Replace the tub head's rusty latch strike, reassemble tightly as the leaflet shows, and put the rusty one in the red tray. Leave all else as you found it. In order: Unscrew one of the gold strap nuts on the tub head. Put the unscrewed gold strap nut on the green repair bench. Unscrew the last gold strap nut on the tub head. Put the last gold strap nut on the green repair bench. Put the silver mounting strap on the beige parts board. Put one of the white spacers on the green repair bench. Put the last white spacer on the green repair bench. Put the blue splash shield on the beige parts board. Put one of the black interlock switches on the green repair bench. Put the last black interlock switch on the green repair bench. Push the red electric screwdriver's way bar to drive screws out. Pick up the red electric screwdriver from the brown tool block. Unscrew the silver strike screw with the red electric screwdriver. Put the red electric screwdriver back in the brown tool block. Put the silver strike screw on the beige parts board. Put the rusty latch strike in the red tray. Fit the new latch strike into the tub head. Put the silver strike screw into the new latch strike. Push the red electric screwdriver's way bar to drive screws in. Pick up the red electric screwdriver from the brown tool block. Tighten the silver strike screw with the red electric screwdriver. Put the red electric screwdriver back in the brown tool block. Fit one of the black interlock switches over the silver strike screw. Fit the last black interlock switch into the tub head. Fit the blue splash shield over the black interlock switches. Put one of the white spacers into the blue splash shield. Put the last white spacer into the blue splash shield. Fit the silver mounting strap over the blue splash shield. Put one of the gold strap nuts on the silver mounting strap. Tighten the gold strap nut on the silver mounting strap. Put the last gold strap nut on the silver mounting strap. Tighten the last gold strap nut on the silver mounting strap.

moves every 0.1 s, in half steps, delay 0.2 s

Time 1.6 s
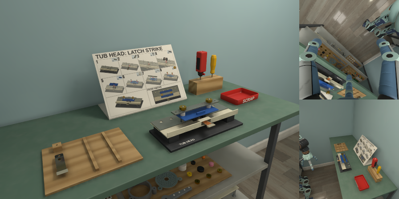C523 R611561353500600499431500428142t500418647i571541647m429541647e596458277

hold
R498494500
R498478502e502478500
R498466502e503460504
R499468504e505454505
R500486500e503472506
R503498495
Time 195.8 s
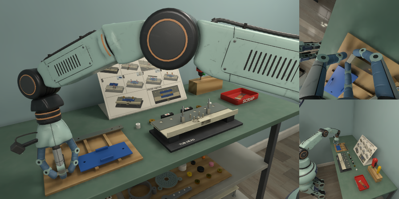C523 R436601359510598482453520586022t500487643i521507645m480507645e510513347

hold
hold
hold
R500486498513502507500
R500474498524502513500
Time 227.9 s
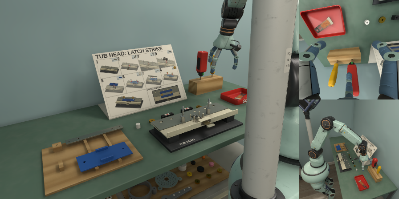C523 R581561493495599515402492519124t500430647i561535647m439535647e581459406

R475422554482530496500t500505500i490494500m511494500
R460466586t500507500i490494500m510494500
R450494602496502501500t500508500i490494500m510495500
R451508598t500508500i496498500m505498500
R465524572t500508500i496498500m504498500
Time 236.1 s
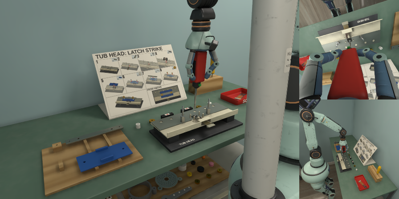C523 R540555424500600499404500528041t500472645i525514645m475515645e581445362

R500512500
hold
hold
Ri459472465m540472466
hold
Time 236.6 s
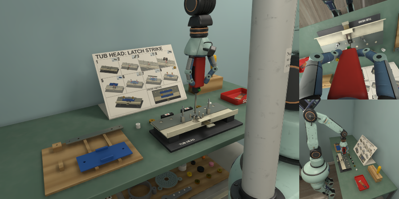C523 R540559425502600498404503528041t500472645i525514645m475515645e578445366

R500500500
R500506500
R500510500
R500510500
R500510498
R500512498
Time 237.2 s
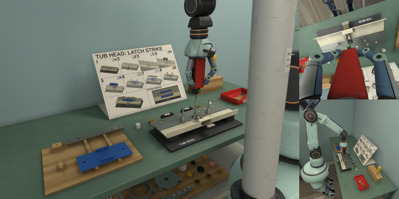C523 R540561425502600498404503528041t500471645i524514645m475515645e577446368

hold
hold
hold
hold
hold
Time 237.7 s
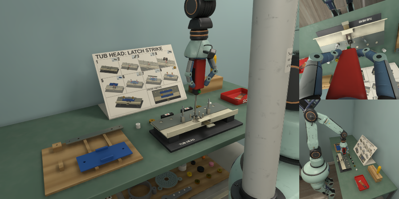C523 R540561425502600498404503528041t500471645i524514645m475514645e577446368

hold
hold
Ri460473466m539472467
hold
hold
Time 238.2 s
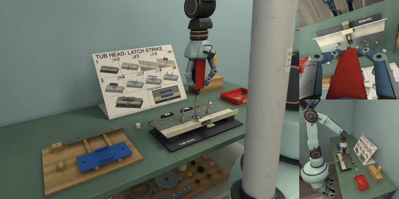C523 R540561425502600498404503528041t500471645i525513645m475514645e577446368

hold
R500510500
hold
hold
hold
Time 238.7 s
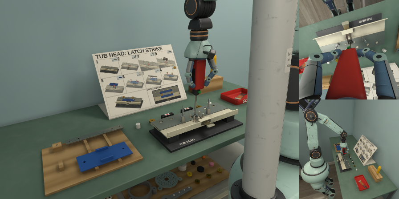C523 R540562425502600498404503527041t500471645i524513645m475514645e577446368

R500510498
hold
hold
hold
Ri461473468
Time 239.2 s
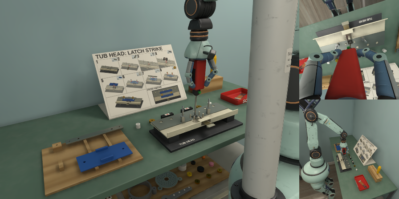C523 R540562425502600498404503527041t500471645i524513645m475513645e577446368

R500510500
hold
hold
hold
R500510500
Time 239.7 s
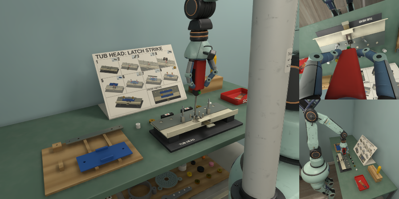C523 R540562425502600498404503527041t500471645i524513645m475513645e577446368

hold
hold
Rm538473469
R498510498t500539477m535471469
Ri455480467m531469471
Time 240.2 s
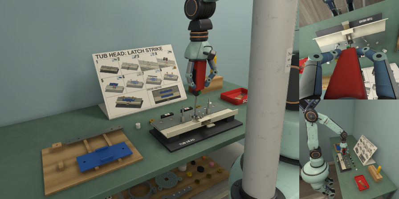C523 R540562425502600498404503527041t500470645i527510645m478515644e577446368

Rt500541475i452485467m527465471
Ri454496472m524459471
R502508498i454497472m524457470
R502510498i453498472m524456469
R500510498t501537477i453499472m523454468
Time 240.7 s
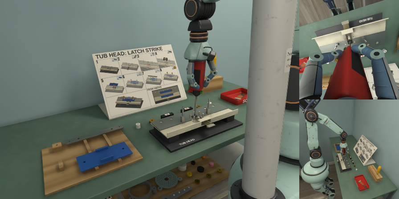C523 R540563425502600499404502527038t500473644i529498643m486522642e577446368

Rt501537477i452500472
Rt501536477i452502472m522452467
Rt501534478i452504472m520449467
R498510500t501532479i451507472
Rt502532480i450509472m517447468
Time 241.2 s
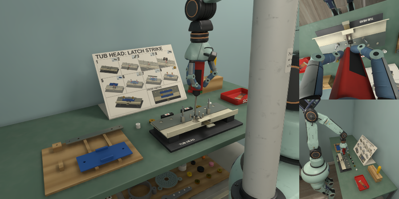C523 R541563425502600499403502526037t500478643i527496642m492529640e577446368

Rt502531480i449510471
Rt502531480i448510470
Rt502531480i448509469
Rt502530481
Rt502530480i448509468
R498504498t502530480
R500496500t502531481m517447469
R504490501t503530481i447508468m516447469
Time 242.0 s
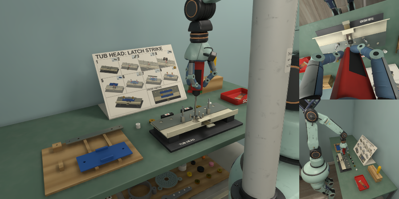C523 R541563425503600499403503526037t500478643i527496642m493529640e577446369

R507486504t503530481i447508467
R507472504t503530481
R507452504t500529482i455494470m524461473
R507422506m525460471
R507406506
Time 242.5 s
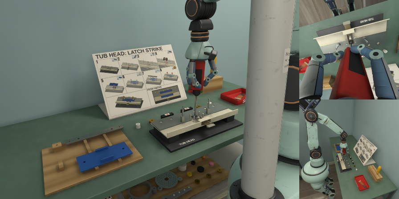C523 R542562426503600498404503526036t500479643i526497643m491530642e577446368

R506424522498524500500
R511450547498560500500
R516478569498588500500
R520494582498602500500
R521500588500606500500
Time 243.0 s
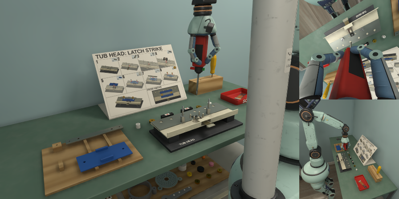C523 R544543433501600497416502554036t500479643i525497642m491530642e581445362

R522500590500606500500
R522500590500608500500
R522500590500608500500
R523500588500606500500
R523500586502606500500m528461470
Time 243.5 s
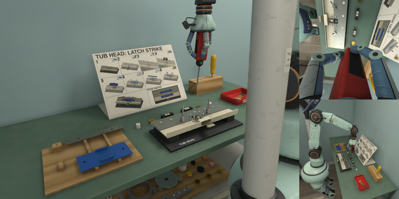C523 R550543457498600496501504600036t500479643i525497642m491530642e574448379

R523500588502608500500
R523500588500608500500
R521502588500606500500
R521500588502606498500
R521500588502606498500
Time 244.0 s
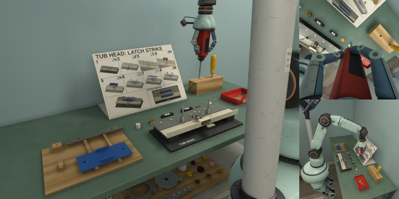C523 R556543482496600499586504552036t500479643i525497642m491530642e573455397

R521500588502608500500
R521500588502608500500
R522500590502608500500
R519504584502602500500
R516512573502594500500
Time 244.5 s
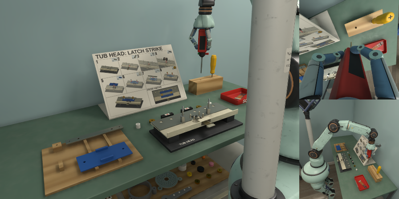C523 R562544506497600503589504454036t500479643i525497642m491530642e573466416

R511526555502572500500
R506540530502532498500
R502536511500508498500
R500516500
hold
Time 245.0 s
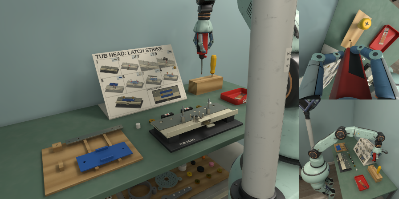C523 R566551521500600504547504412036t500479643i525497642m491530642e574481431

hold
hold
R500500500500500502500
R502504502499498504500
R504508503499498504500
R502510502499498506500
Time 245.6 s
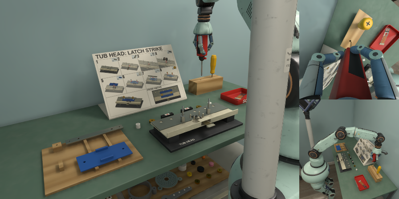C523 R566552521500600504547504412036t500479643i525497642m491530642e574482431

R502510500499498506500
R504508501499498506500
R504508501499498506500
R502508502
R500508500
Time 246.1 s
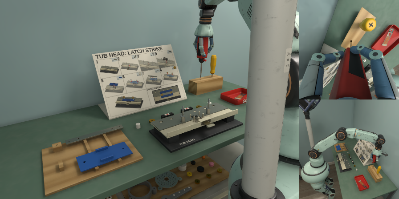C523 R566555521495600503548505413036t500479643i525497642m491530642e575483432

R500506500
R500506498t500529481i457493471m528462469
R500506498
R500506500
R500504500
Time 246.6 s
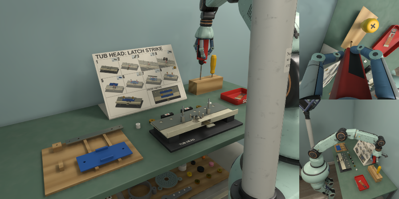C523 R566558521493600503549506413036t500479643i525497642m491530642e576484433

hold
hold
hold
hold
R500518500
R500538500
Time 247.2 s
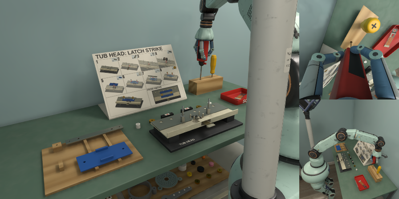C523 R566559521493600503549506413036t500479643i525497642m492530641e576484433

R500550500
R500550500
R500540500
R500528500t500523488i464492478m525469477
R500514498t500508496i487497495m509490495
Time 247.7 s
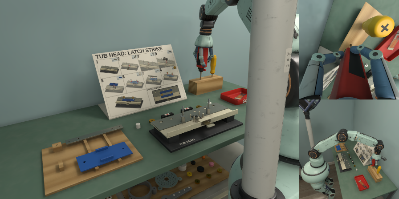C523 R566569521493600503549506413036t500479643i526497642m492530641e576486435

Rt500499500i500501500m499500500
Rt500497500i502503501m497502501
Rt500496500i503503500m496502500
Rt500483502i513515502m480501503
Rt500480503i512519503m476497504
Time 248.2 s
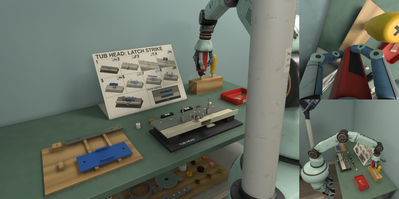C523 R566573521493600503549506413041t500476643i528497643m490531642e576487435

Rt500487503i508518503m479492504
Ri501512501
Rm495494501
Ri499503500m497497500
Rt500499500i500502500m498498500
